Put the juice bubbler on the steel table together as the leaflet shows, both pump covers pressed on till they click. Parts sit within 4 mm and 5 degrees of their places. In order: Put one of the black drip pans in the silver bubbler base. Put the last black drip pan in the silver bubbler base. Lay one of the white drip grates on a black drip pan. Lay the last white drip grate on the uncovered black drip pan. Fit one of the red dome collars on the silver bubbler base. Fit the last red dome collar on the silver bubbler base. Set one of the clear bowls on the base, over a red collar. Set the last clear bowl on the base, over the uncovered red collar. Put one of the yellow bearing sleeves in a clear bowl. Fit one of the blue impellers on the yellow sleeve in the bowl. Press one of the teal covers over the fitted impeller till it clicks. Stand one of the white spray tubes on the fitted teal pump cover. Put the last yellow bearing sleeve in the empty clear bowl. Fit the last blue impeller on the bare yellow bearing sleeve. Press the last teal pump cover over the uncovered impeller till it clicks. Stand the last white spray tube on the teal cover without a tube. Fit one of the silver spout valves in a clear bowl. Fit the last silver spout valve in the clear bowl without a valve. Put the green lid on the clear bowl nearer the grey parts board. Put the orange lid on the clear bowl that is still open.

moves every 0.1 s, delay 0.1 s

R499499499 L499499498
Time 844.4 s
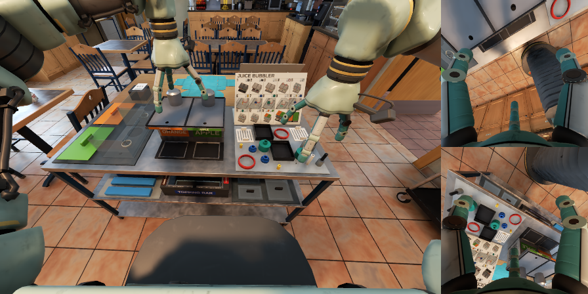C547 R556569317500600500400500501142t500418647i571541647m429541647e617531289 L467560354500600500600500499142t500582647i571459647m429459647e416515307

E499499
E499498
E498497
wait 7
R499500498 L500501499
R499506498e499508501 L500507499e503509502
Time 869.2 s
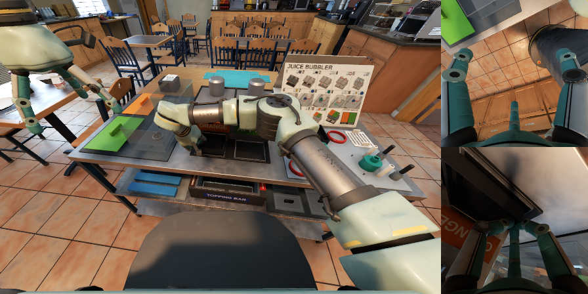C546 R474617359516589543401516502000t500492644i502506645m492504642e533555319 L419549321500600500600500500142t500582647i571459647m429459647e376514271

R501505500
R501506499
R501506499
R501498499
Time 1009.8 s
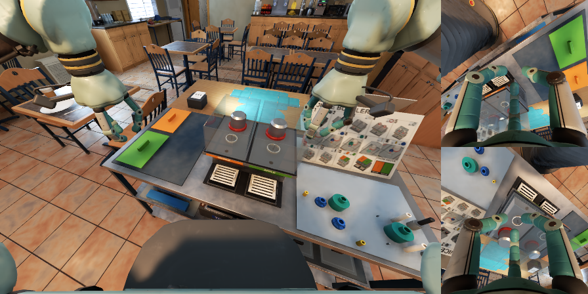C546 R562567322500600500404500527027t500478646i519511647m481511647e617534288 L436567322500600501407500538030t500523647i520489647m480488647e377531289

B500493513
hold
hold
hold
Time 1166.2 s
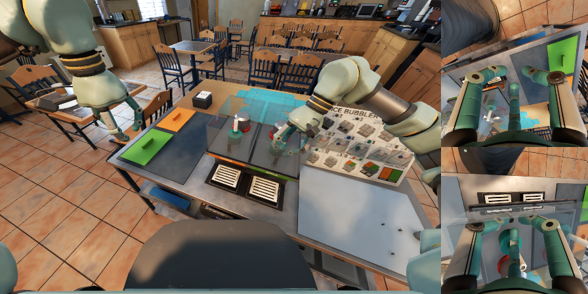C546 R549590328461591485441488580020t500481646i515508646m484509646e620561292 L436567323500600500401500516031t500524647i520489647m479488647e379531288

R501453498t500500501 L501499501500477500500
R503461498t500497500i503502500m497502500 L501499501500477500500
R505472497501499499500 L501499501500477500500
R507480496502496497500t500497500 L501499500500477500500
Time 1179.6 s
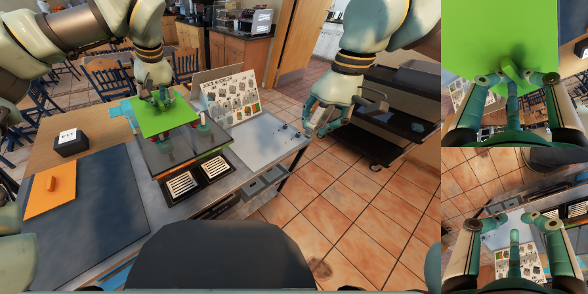C546 R561567323500600500404500529027t500478646i519510646m482511646e618531288 L453564357481594528416499446008t500516646i506492643m494492643e403525305

L547498539
L545498537
L540502533
L533508526
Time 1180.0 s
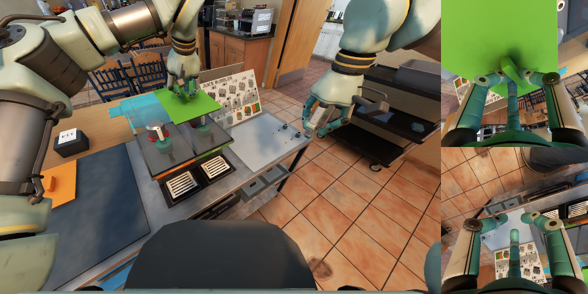C546 R561567323500600500404500529027t500478646i519510646m482511646e617531288 L470564371481594528416499446008t500516646i506492643m494492643e423524313

L522515518
L512519509
L503515503
L499508499
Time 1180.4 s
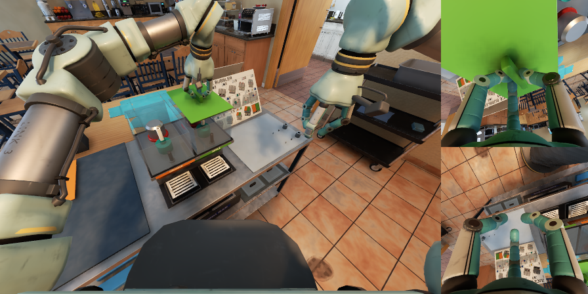C546 R561567323500600500404500529027t500478646i519510646m482511646e617531288 L478570378481594528416499446008t500516646i506492643m494492643e436528316

hold
hold
hold
hold
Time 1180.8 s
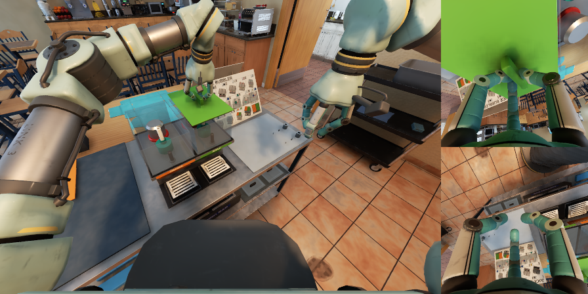C546 R561567323500600500404500529027t500478646i519510646m482511646e618531288 L478571378481594529416499446008t500516646i506492643m494492643e436530317

hold
hold
L497498498
hold
hold
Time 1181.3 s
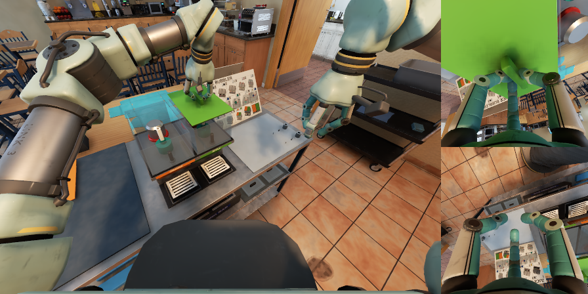C546 R561567323500600500404500529027t500478646i519510646m482511646e617531288 L478571378481594529416499446008t500516646i506492643m494492643e436530317

hold
hold
Li482516484m518516484
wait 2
L499502497499499502500
L499505497499497503500
L500507497
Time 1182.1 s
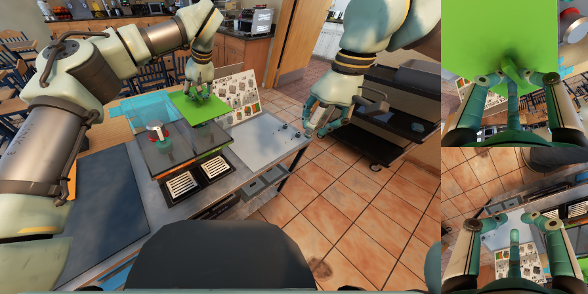C546 R561567323500600500404500529027t500478646i519510646m482511646e618531288 L478572378480594528416498445007t500516646i506492643m494492643e436530317

L499506498
L499505498499500500500
L498505498
L499505498
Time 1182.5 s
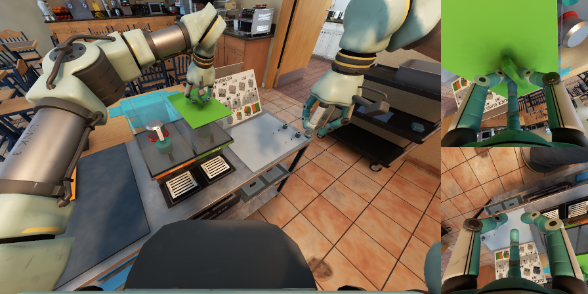C546 R561567323500600500404500529027t500478646i519510646m482511646e617531288 L478575378478594527418496444007t500516646i506492643m494492643e437531317

L499505498
L499503498
L499501498
hold
hold
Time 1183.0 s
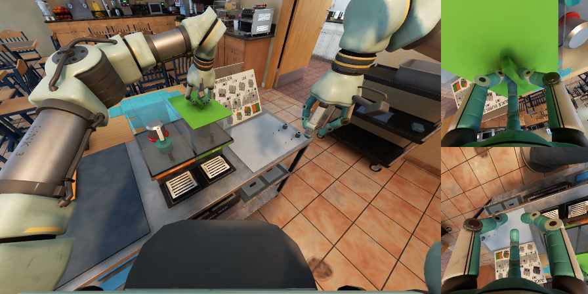C546 R561567323500600500404500529027t500478646i519510646m482511646e617531288 L478576378478594527417496444007t500516646i505492643m494492643e437532318

L499500498t500487494i491509493m509509493
L499499498t500499500i499500500m501500500
L499498498t500501500i501499500m499499500
Lt500503500i502499500m498499500
Lt500503499i503499499m497499499
Lt500504499i507498501m493498501
Lt500503500i510498503m490498503
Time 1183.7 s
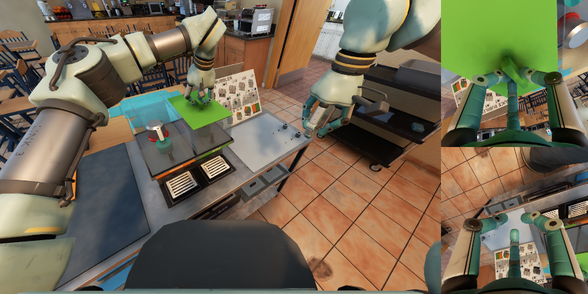C546 R561567323500600500404500529027t500478646i519510646m482511646e617531288 L478576378478594526417496444014t500520647i508490643m492490643e437532318

Li509499503
Lm494499502
Li503500501m497500501
Lm498500501
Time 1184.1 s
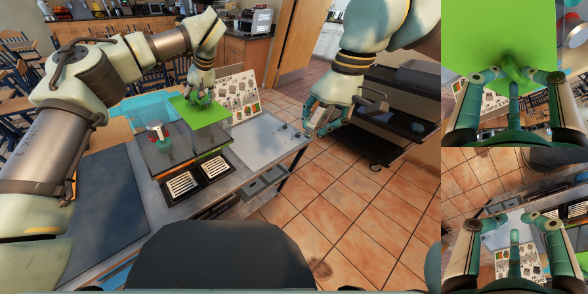C546 R561567323500600500404500529027t500478646i519510646m482511646e617531288 L478576378478594526417496444027t500523646i517489646m482488646e437532318

L499497498i502500501
L499488498
L498477498
L494466497
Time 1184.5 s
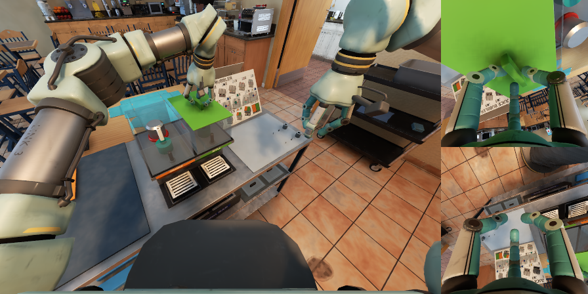C546 R561567323500600500404500529027t500478646i519510646m482511646e617531288 L478574378478594526417496444029t500523647i520489647m480488647e437531317

L486462494
L469470488
L452483482
L440494478
